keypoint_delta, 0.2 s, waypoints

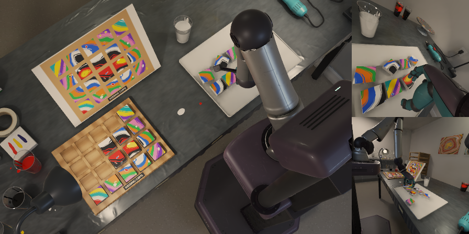R 243 1374 668, 0 100 -1, 24 1 97, 58, tips 15 10 124, 24 84 126, 6 83 126, -10 40 66, -21 39 59. Base. Camera 1448, 0 94 34, 100 0 0

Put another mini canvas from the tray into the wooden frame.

R604505526482501504523499498t500499500i500501500m500500500r500500500l500500499 B500500500
